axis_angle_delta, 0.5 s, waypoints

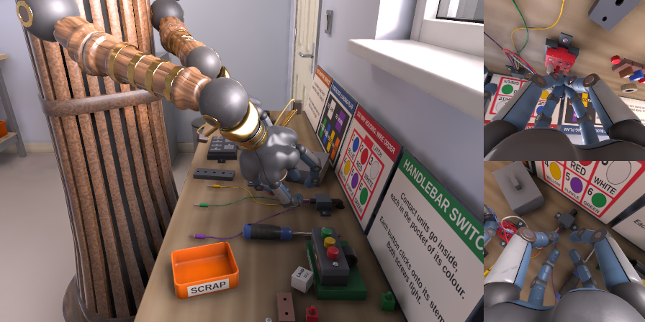R 597 209 906, -2 64 -77, 72 -52 -45, 36, tips 0 -28 178, 28 0 179, 0 28 179, -28 0 179. L 421 267 905, 23 50 -84, -83 -35 -44, 5, tips 0 12 178, 14 1 179, 1 -12 179, -12 0 179. Base. Camera 1070 -254 1275, -75 51 -43, 57 82 -1

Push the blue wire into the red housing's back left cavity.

right position: -0.1 -0.1 0.0; gripper: 3.6; thumb: 0.0 -0.1 0.0; index: 0.0 -0.1 -0.1; middle: 0.0 0.1 0.0; ring: 0.0 -0.1 -0.1
left gripper: 0.0; thumb: 0.0 -0.2 -0.1; index: -0.4 -0.2 -0.2; middle: -0.3 0.2 -0.2; ring: 0.3 -0.1 -0.2
base: 0.0 0.0 0.0
